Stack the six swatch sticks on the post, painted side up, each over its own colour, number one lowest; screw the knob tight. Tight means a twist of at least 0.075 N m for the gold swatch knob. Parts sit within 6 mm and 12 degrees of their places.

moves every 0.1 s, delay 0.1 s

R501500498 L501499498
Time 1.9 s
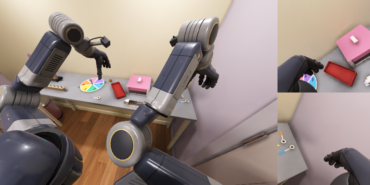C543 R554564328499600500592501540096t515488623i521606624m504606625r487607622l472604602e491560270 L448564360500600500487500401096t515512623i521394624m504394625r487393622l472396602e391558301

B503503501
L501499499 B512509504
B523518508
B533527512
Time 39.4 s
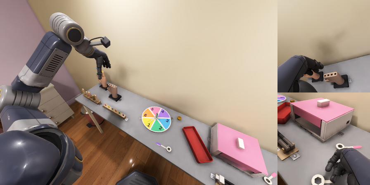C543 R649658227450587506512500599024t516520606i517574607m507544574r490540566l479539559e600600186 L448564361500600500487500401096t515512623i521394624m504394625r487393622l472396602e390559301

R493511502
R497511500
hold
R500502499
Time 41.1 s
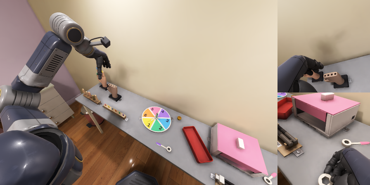C543 R646664228450587505512501599014t517526606i518566607m507544571r490540564l479540557e599602186 L448564361500600500487500401096t515512623i521394624m504394625r487393622l472396602e390559301

R497489500501503501500t500500499m500500497r500500497
R495480501501506502500m500500497r500500497l500500498
R493474502501508503500m500500497r500500497l500500498
R491470504501510503500t500503500i501496499m500500497r500501498l500501498
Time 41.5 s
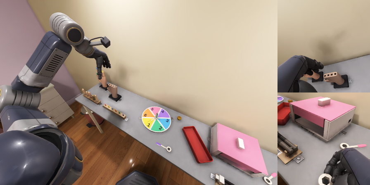C543 R644656229448585510520500598014t517525606i517565607m507544568r490540560l479540554e595602182 L448564361500600500487500401096t515512623i521394624m504394625r487393622l472396602e390559301

R488469508501511503500
R484470513501512503500
R479473520501513502500r499501499
R475477526500513501500
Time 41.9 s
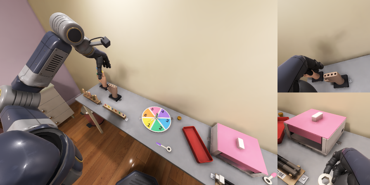C543 R638643235448583520537500593014t517526607i518566608m507544566r490541559l479541553e585605176 L448564361500600500487500401096t515512623i521394624m504394625r487393622l472396602e390558302

R471484532500513501500r500501499
R469489537500513500500t500503498i501494497m500501499r500501499l500501499
R468493541500512499500t500504498i501493497m500501498r500501498e470523509
R467496542500511499500t500505498l500501499
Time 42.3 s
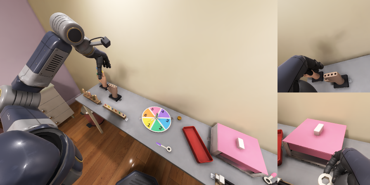C543 R625638252454584529554501584014t518526607i518566608m507545564r490542557l478541552e572614176 L448564361500600500487500401096t515512623i521394624m504394625r487393622l472396602e390558302

R467497542500511499500i501492497r500501499l500500499
R467496542500512499500t500506497i501491496m500500499r500501499
R466496542500512499500
R465497542499512499500
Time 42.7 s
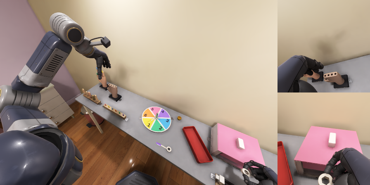C543 R611637270461585536568500573014t518526607i517566608m507545563r490543556l478542551e561622182 L448564361500600500487500401096t515512623i521394624m504394625r487393622l472396602e390559301

R465498541499512500500
R465498540499513500500
R465498540499514499500
R464498539499515499500
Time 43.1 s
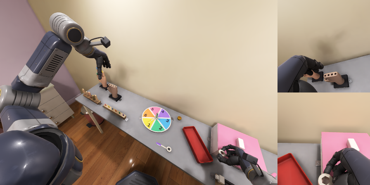C543 R596636289469586542581501559014t518526607i517566608m507545563r490543556l478542551e554628191 L448564361500600500487500401096t515512623i521394624m504394625r487393622l472396602e390559301

R463499538499515500500
R462499538499516500500
R462499538499516499500
R461500537500517499500
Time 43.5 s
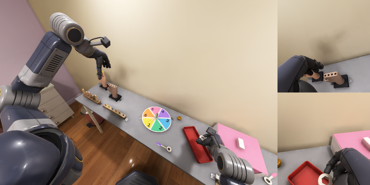C543 R579636306480586546592501538014t518526607i517566608m507545563r490543556l478542551e554633205 L448564361500600500487500401096t515512623i521394624m504394625r487393622l472396602e390559301

R461500536500518500500
R460500536500519500500
R460500535499519500500
R460500534499519500500e466495552
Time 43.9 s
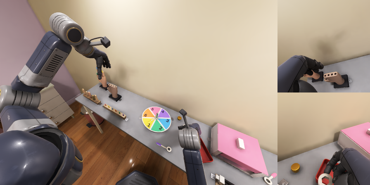C543 R562636322494587550599501512014t518526607i517566608m507545563r490543556l478542551e546635228 L448564360500600500487500401096t515512623i521394624m504394625r487393622l472396602e391558301

R459500533500519500500e462489549
R459501533500518500500
R461500532500518500500
R463501531500518500500
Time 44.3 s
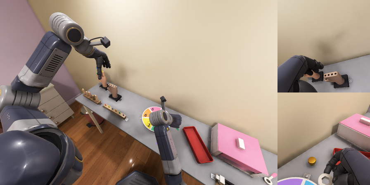C543 R545636337508587549599500483014t518527607i517566608m507545563r490543556l478542551e530629248 L448564360500600500487500401096t515512623i521394624m504394625r487393622l472396602e391558301

R465503529500516500500
R469505525500514500500
R478508517500510500500
R487510510500506501500
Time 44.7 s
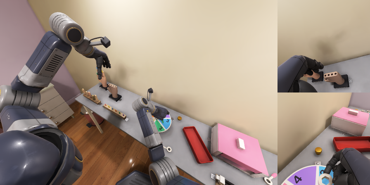C543 R532638347519587546593499463014t518527607i517566608m507545563r490543556l478542551e519617262 L448564360500600500487500401096t515512623i521394624m504394625r487393622l472396602e391558301

R495507504500503501500t499506497
Rt498503498i501493497
Rt498501499i501495498
Rm500500501r500500501l501500501
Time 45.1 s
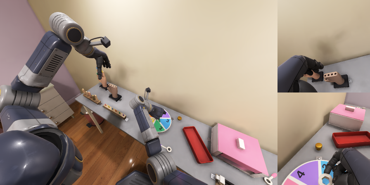C543 R530640349520587546592500460014t517526607i517566608m507545563r490543556l478542551e518615264 L448564360500600500487500401096t515512623i521394624m504394625r487393622l472396602e391558301

R501501499
R501508499500503500500m500500502r500499501
R502515499500505500500
R502513500
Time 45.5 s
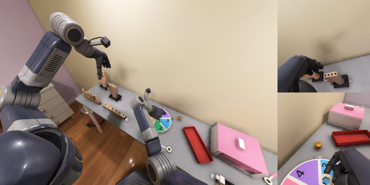C543 R531644349522587545590500457014t516526607i518566608m507545565r490542557l479541552e518614265 L448564360500600500487500401096t515512623i521394624m504394625r487393622l472396602e391558301

R501508499
R501506498
R500508498
R501514499
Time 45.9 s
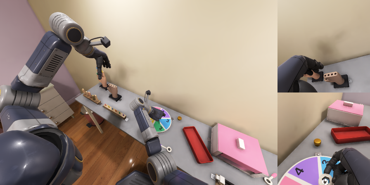C543 R531647349522587545590500456014t517526607i518566608m507545565r490542557l479541552e518615265 L448564360500600500487500401096t515512623i521394624m504394625r487393622l472396602e391558301

R501520499t500502499
R500522499
R500520499
R501513498
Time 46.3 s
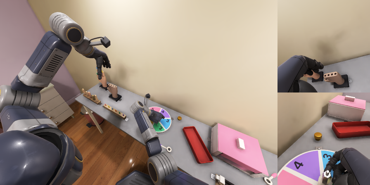C543 R531656349522587545590500456014t517526607i518566608m507545565r490542557l479541552e519615264 L448564360500600500487500401096t515512623i521394624m504394625r487393622l472396602e391558301

R501506498
hold
R500500499
hold
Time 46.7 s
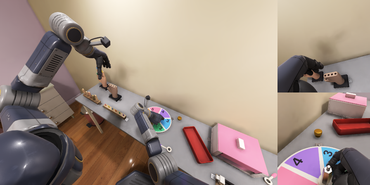C543 R531658349522587545590500456014t517526607i518566608m507545565r490542557l479541552e519616264 L448564360500600500487500401096t515512623i521394624m504394625r487393622l472396602e391558301

hold
Rt499501499i500496499
Rt500501500i500499500
Rt500499500i500501500
Rt500497500i500502500
Rt500496501i500503500
Rt500497500
